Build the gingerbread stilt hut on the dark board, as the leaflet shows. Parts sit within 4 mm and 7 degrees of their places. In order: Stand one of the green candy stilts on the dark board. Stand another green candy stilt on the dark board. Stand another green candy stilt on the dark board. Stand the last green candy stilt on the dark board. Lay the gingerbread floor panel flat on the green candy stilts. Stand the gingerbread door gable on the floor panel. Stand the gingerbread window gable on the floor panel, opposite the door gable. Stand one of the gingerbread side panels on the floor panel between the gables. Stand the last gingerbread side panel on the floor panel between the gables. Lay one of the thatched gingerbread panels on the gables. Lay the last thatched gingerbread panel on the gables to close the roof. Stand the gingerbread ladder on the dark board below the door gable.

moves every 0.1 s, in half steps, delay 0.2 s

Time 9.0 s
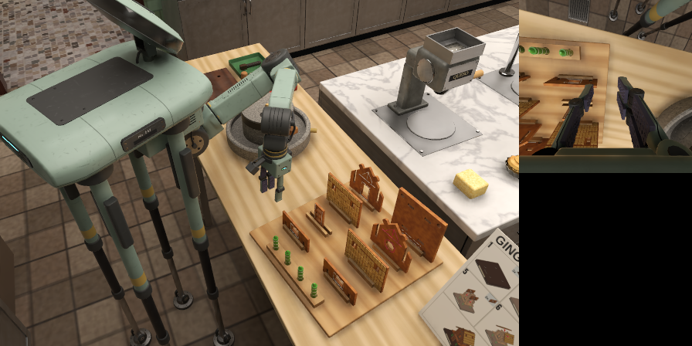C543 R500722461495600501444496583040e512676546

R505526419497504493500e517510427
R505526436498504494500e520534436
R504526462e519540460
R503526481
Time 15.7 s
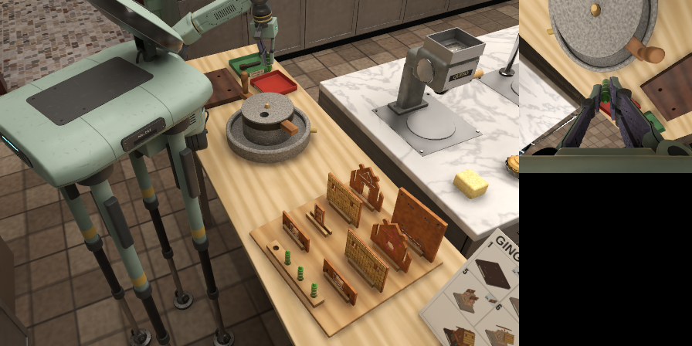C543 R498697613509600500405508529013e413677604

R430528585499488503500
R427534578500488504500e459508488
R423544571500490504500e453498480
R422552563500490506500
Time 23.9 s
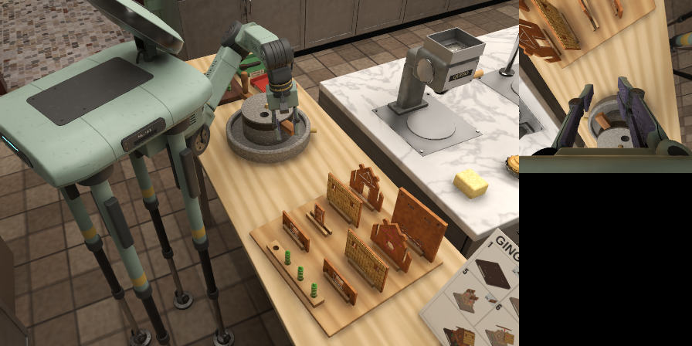C543 R512698503511599498401511497040e476666588

R505530393499500503500e585514411
R503530392499500503500e579516405
R500532390499500503500e565510404
R498534391500500504500e561520399
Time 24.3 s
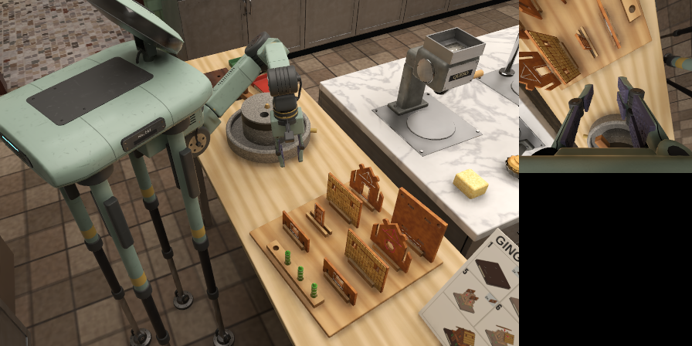C543 R513704481508600498400508497040e496668570

R496536392500500504500e554522397
R496538392500500504500e542516398
R493540393500500504500
R490542397500502504500
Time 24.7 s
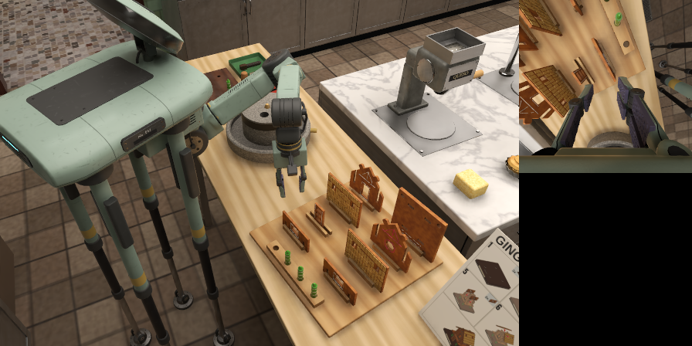C543 R513711458505600499400505496040e509672549

R487546402500502504500
R487544417
R488546436499502503500
R493544454
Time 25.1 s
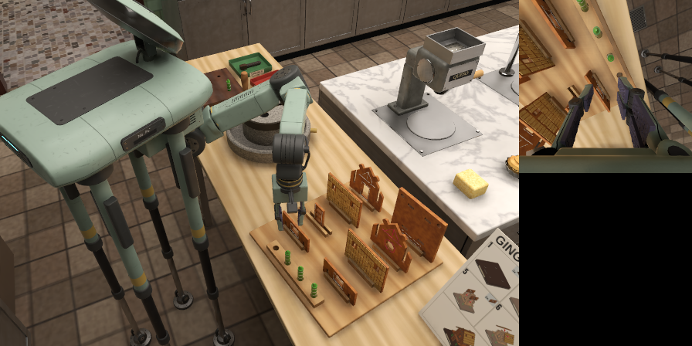C543 R510720437501600500400501497040e514673528

R499540475
R498532490498500501500
R500518500
hold
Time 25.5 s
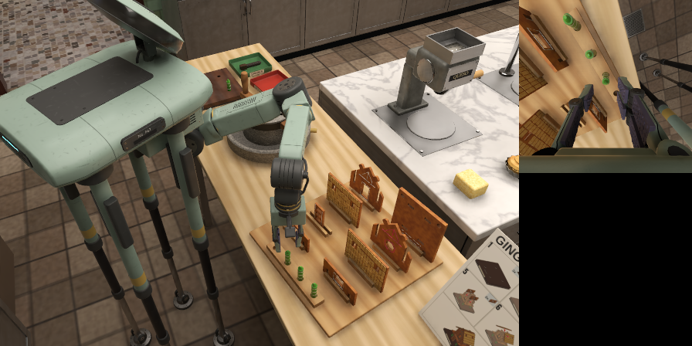C543 R508730428500600500400500498040e516678518

hold
hold
R502516499
R502534499
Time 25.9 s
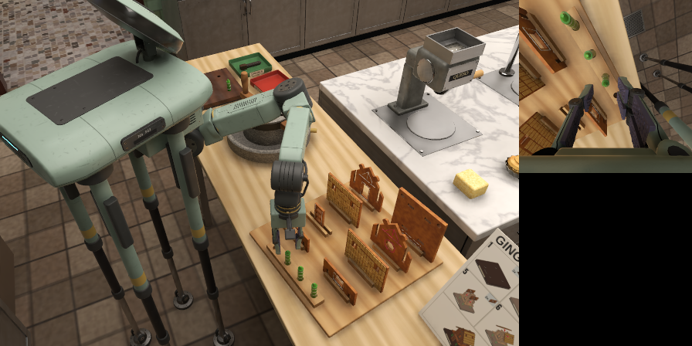C543 R508731428500600500400500498040e516678518

R500550500
R500554500
R500546500
R500536500
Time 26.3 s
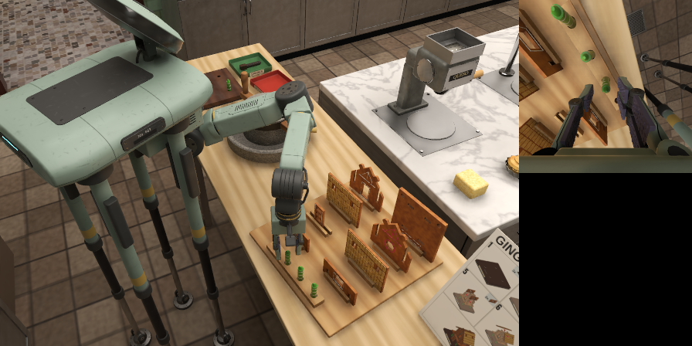C543 R508738428500600500400500498040e517681518

R500520500
hold
hold
R500500500500500500467
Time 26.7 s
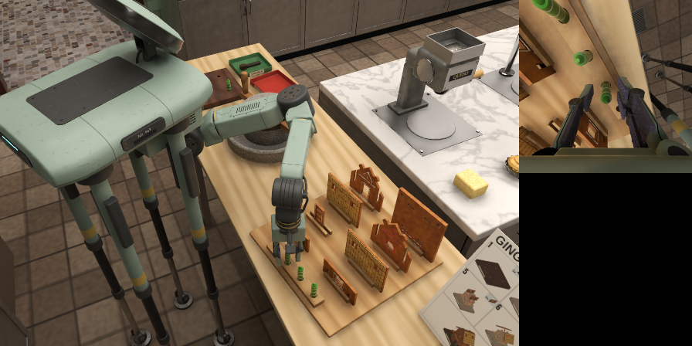C543 R509744428500600500400500498040e519684518

hold
hold
hold
hold
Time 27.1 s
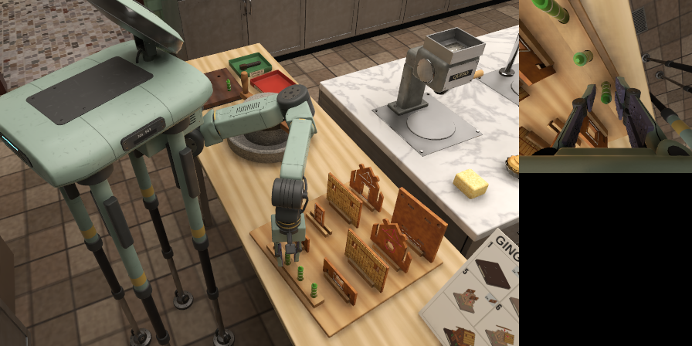C543 R508744428500600500400500498028e519684518

hold
hold
hold
hold
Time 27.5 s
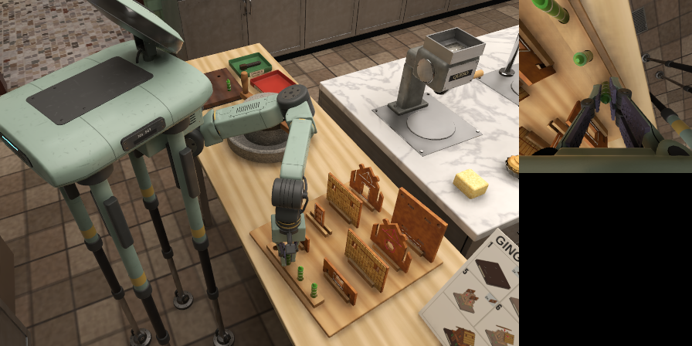C543 R508744428500600500400500498013e519684518

hold
R500484500
R501466502
R501448508
R504438520502498499500
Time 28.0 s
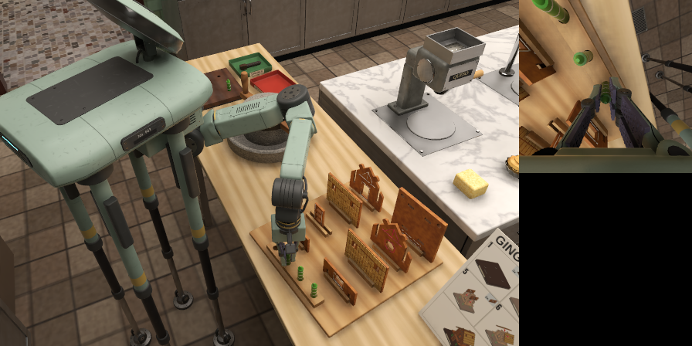C543 R509742428500600500400500498013e518683518

R506432543505496496500
R508434565507494495500
R509438584507494495500
R507444596507494495500
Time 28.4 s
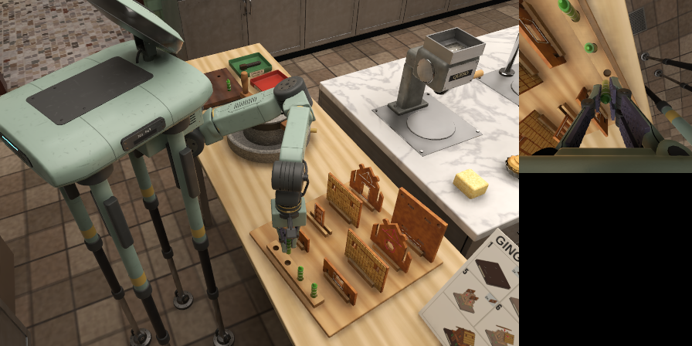C543 R509731433501600501400501496013e516677522

R503450602507492495500e477478584
R498454604507492495500
R494458605505492496500
R492462606505492496500
